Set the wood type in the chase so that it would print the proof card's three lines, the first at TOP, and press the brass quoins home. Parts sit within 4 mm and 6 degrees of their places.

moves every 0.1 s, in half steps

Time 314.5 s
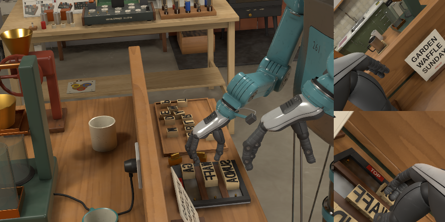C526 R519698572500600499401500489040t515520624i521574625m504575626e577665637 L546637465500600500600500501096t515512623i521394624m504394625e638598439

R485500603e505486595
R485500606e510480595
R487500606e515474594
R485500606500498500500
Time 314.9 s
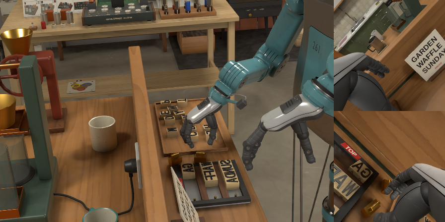C526 R516698595500600500401500488040t515520624i521574625m504575626e579661657 L546637465500600500600500501096t515512623i521394624m504394625e638598439

R485500606
R485500606
R485500606
R485500606
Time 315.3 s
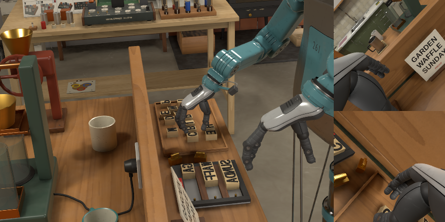C526 R513698614500600500401500487040t515520624i521574625m504575626e583651676 L546637465500600500600500501096t515512623i521394624m504394625e638598439

R486500604501498501500e512430577
R486506599
R486512590
R490514570
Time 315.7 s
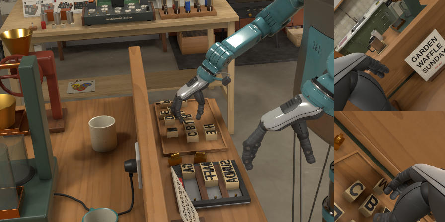C526 R510699637500600500401500486040t515520624i521574625m504575626e586637690 L546637465500600500600500501096t515512623i521394624m504394625e638598439

R493514551
R497510525
R498504510501500499500
R500500500
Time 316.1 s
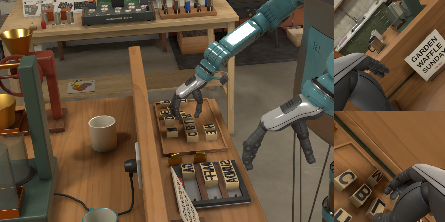C526 R509701642500600500401500486040t515520624i521574625m504575626e586634693 L546637465500600500600500501096t515512623i521394624m504394625e638598439

hold
hold
R501514499
R504528499
R503528500
